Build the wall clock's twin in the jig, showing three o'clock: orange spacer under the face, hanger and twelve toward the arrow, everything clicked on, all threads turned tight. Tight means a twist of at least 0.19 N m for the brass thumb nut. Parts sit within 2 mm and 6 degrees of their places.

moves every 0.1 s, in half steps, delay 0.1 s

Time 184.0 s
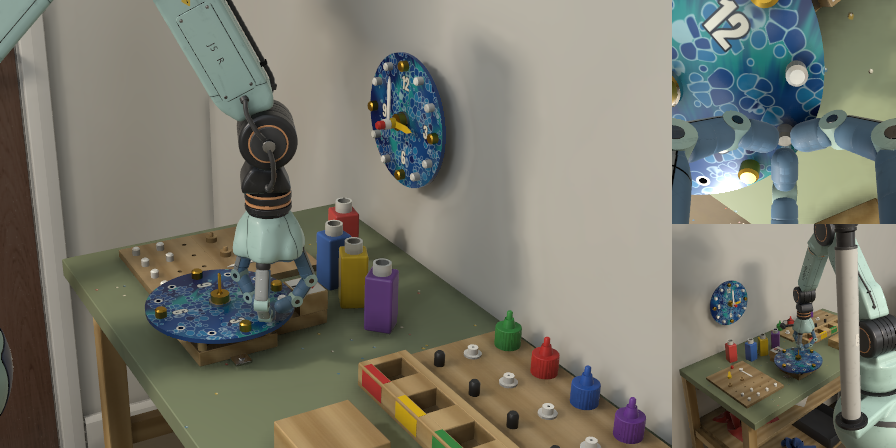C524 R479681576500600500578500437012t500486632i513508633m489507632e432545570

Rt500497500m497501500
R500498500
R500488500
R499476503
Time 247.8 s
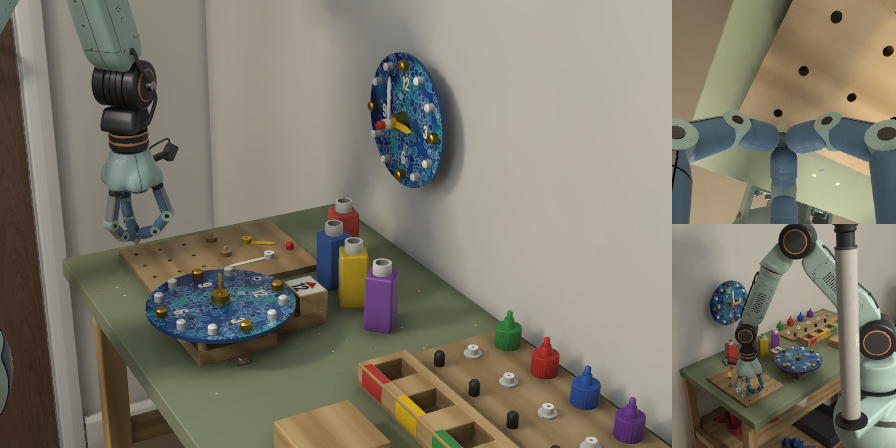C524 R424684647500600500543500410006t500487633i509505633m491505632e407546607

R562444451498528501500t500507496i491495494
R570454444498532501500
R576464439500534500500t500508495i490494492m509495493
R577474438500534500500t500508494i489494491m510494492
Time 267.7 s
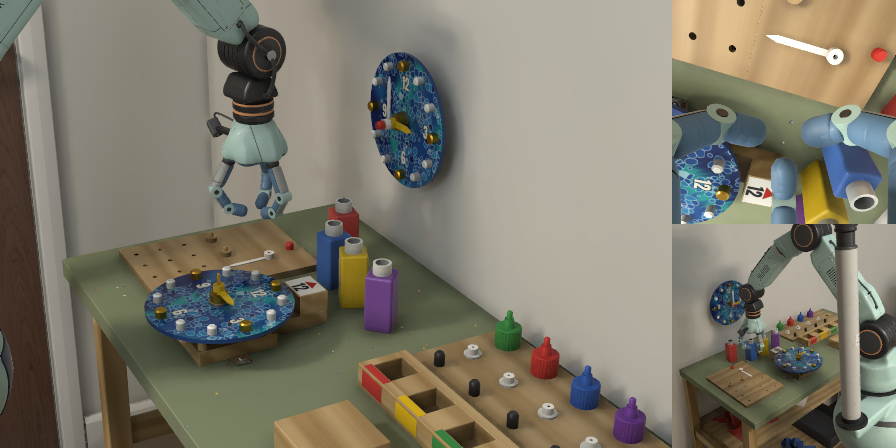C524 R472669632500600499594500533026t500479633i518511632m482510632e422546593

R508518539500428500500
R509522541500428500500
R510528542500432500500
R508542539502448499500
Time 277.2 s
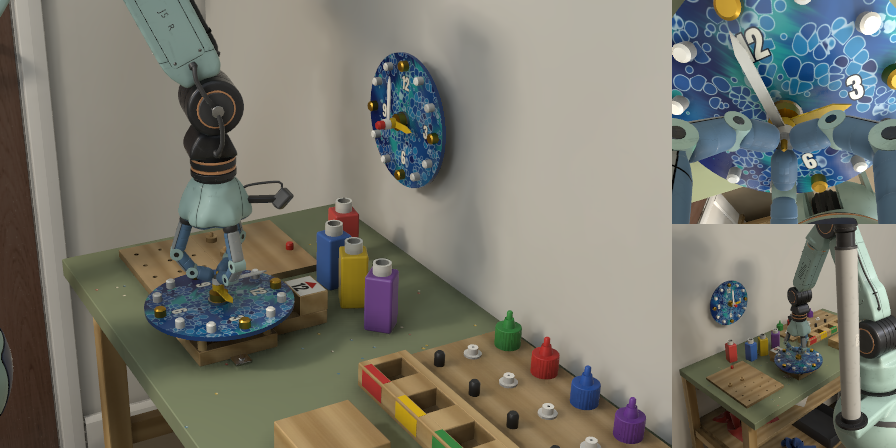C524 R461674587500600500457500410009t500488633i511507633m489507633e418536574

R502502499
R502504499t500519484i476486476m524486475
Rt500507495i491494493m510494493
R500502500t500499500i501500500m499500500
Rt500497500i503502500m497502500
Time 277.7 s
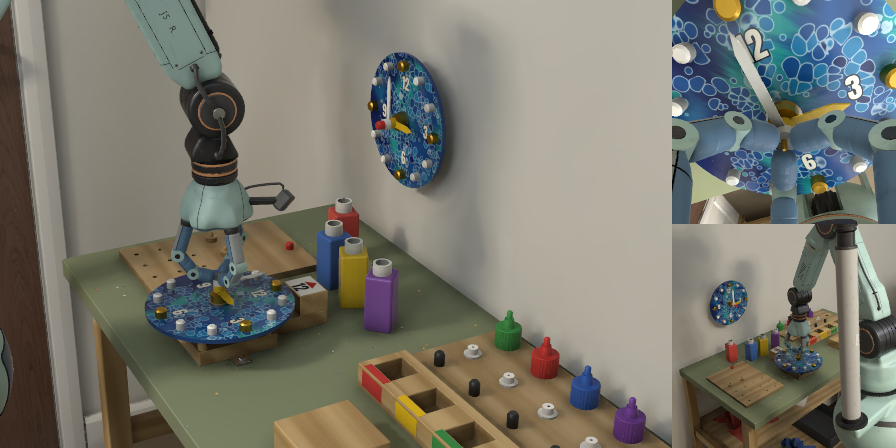C524 R461674587500600500457500410009t500488633i511507633m489506633e419537574

Rt500495500i505503500m495503500
Rt500491500i507504500m492504500
Rt500494500m495503500
hold
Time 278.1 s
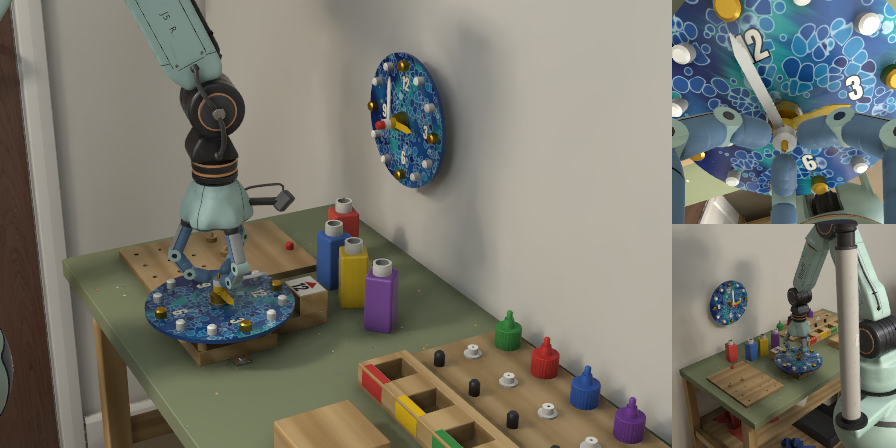C524 R461674587500600500457500410023t500480633i516510633m483510633e419537574

hold
hold
R500496500t500502499i499499499m501499499
R500484500t500502500i499499500
R501470502t500501500
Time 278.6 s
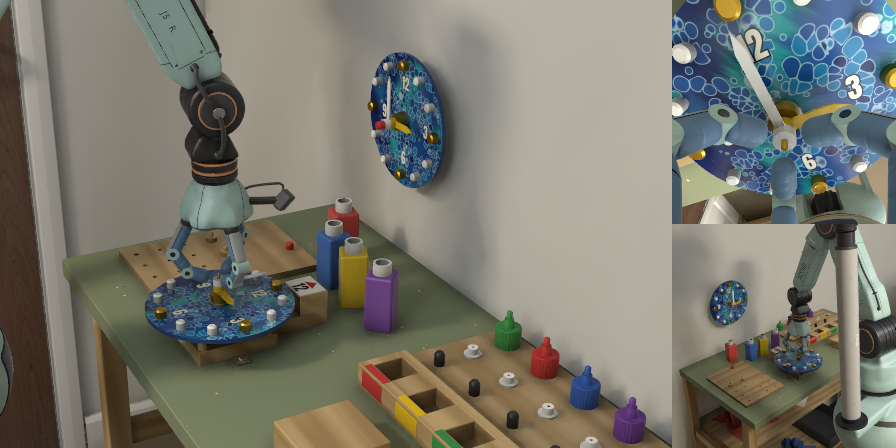C524 R461674587500600500457500410025t500480632i518510632m482510633e419537574

R503464510500496500500m501500500
R506466522500492500500m501500500
R515474547500480500500
R523480572500466500500
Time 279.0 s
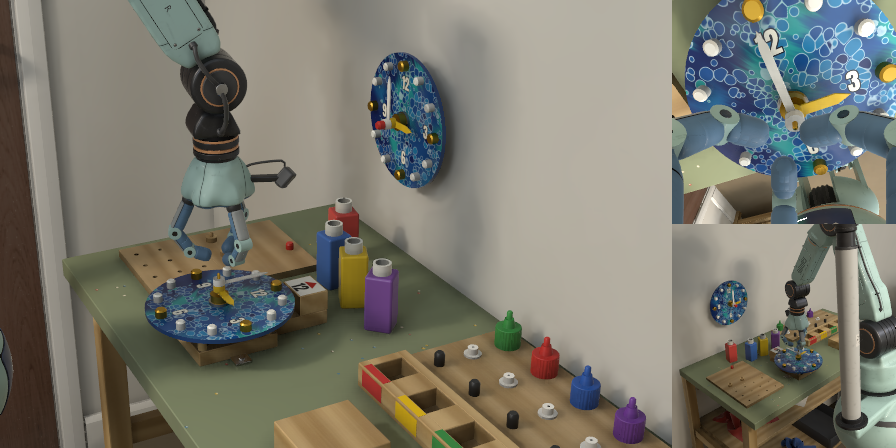C524 R462667589500600500460500409024t500480633i517510633m483510632e414534573

R527488588500452500500
R530494598500440500500
R529502601500434500500
R530506598500432500500
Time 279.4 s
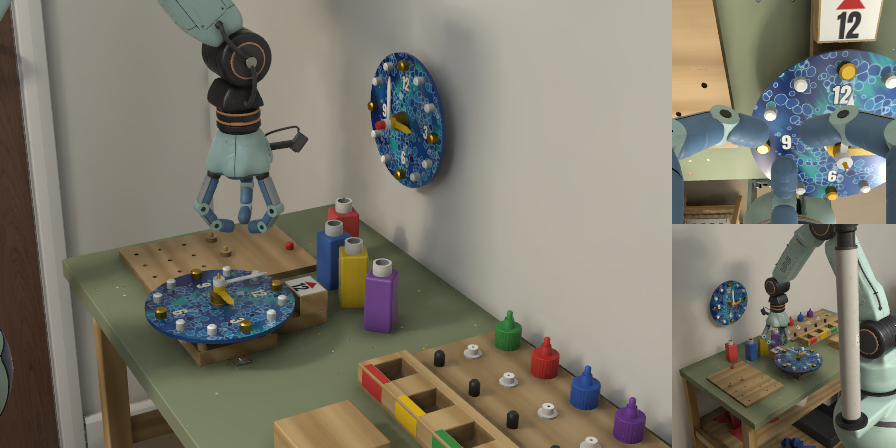C524 R469664610500600499500499400023t500480633i517510633m483510632e416537580

R530508593502432499500
R529512596502430499500
R529520596502432499500
R529526596500434500500
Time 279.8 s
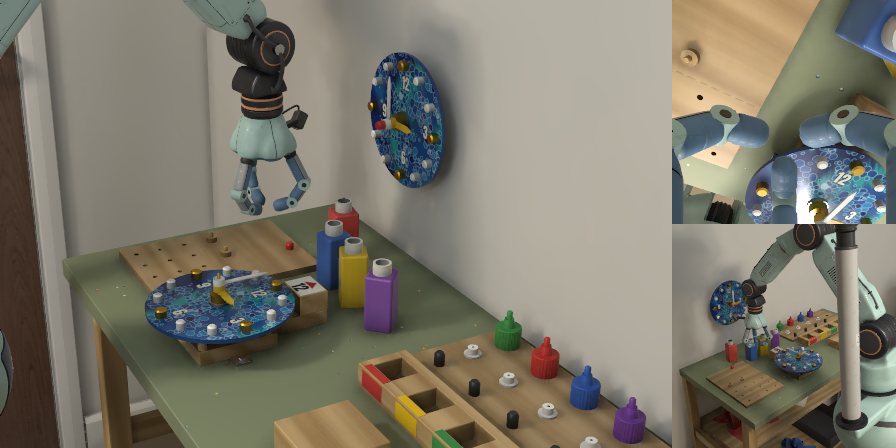C524 R475667631500600499550499413023t500480633i517510633m483510632e422545591

R530534593500440500500
R528544590502446499500
R521556566502466499500
R514562545502484499500
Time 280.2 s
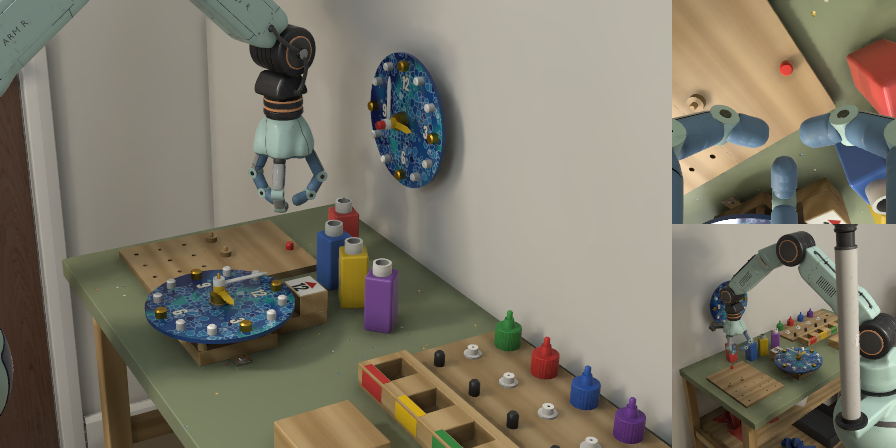C524 R482675651500600499581500441023t500480633i517510633m483510632e429559603

R507552521
R503538505
R500520500502500499500
R499506498
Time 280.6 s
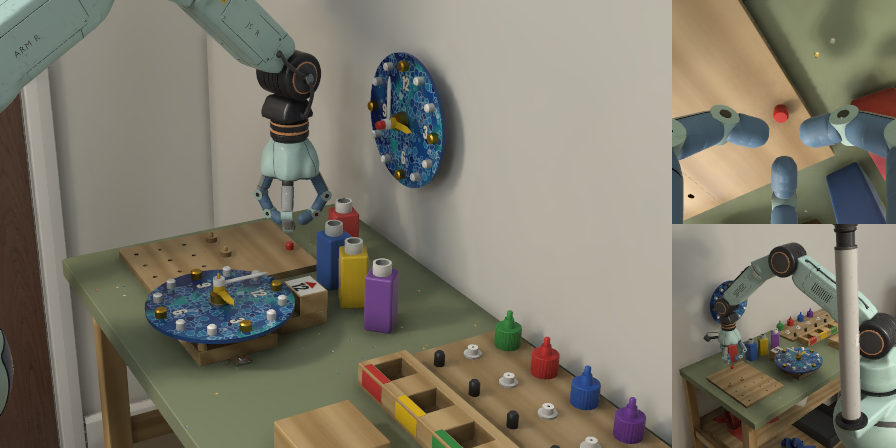C524 R483685654500600499583500445023t500480633i517510633m483510632e433568609

hold
hold
R499510498
R499518498
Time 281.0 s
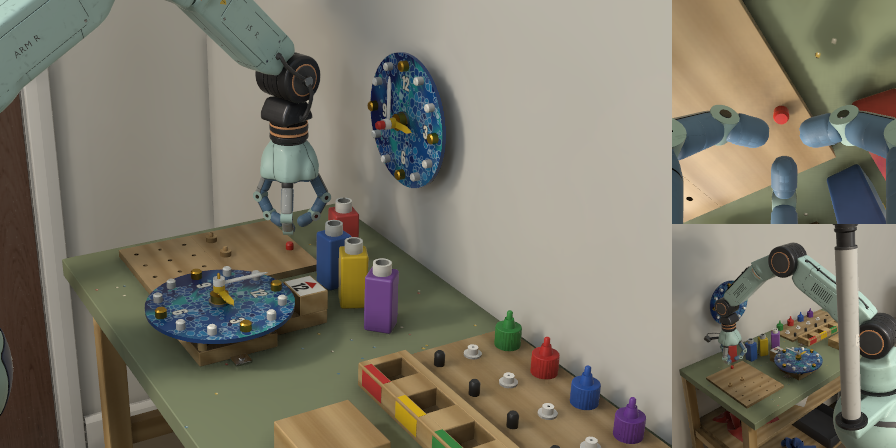C524 R483685654500600500583500445023t500480633i517510633m483510632e433568609

R497526499
R500530500
R500528500
R500518500
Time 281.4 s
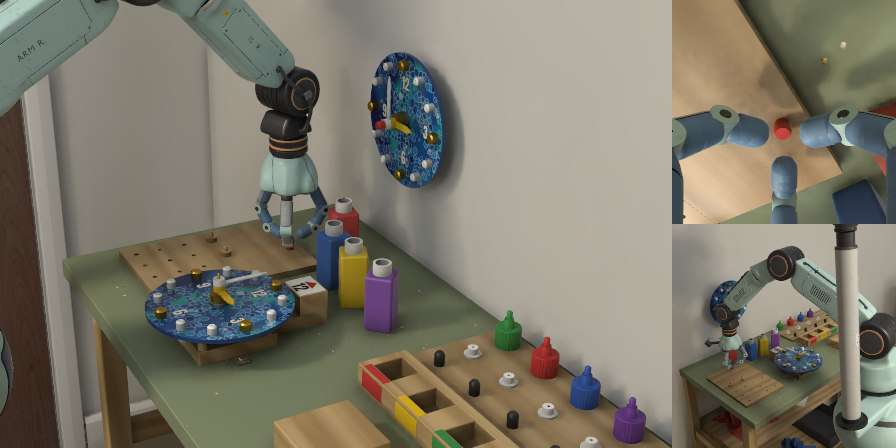C524 R483690654500600500583500445023t500480633i517510633m483510632e434571610

R500508500
hold
hold
Rt500505500i496498500m504498500
hold
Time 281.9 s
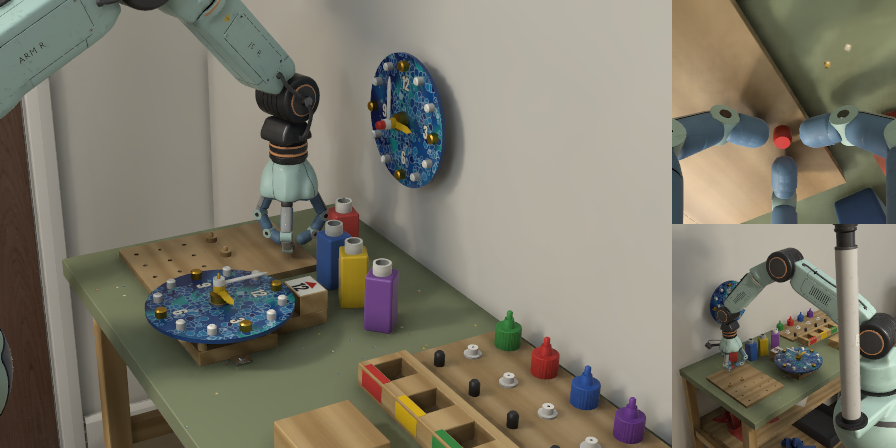C524 R483693654500600500583500445023t500481633i517510633m483510632e435573610

Rt500505500i496497500m504497500
Rt500504500i496497500m504497500
Rt500504500i495497500m504497500
Rt500504500i495498500m504498500
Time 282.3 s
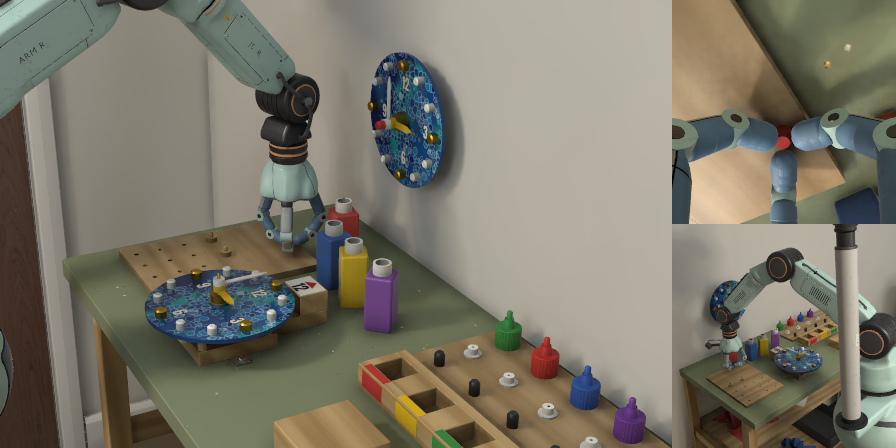C524 R483693654500600500583500445010t500487633i512507633m488507633e435573610

Rt500505500i495498500m504498500
Rt500500499i499499499m501500499
Rt500503497i495496495m505497496
Rt500506495i491494492m509495493
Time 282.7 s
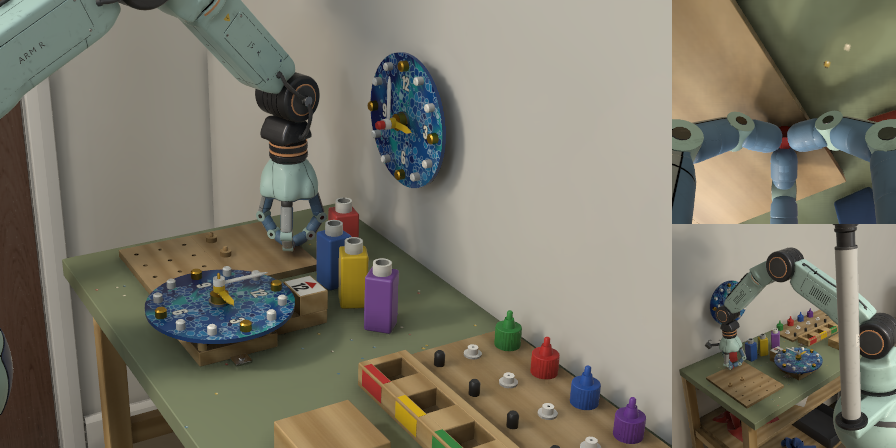C524 R483693654500600500583500445007t500489633i510506634m490506633e435573610

Rt500508494i489494491m511494491
hold
R500494500
R500484500
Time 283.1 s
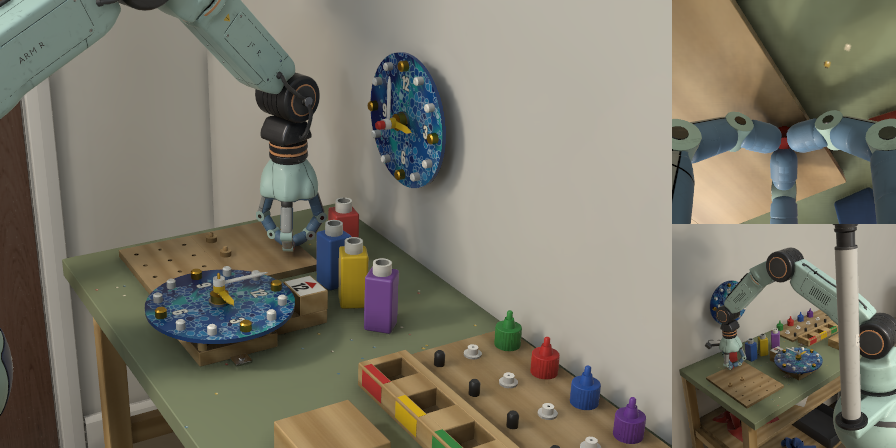C524 R483693654500600500583500445006t500489633i510506633m490506633e435573610

R500466500
R500448500
R497434495
R494426485
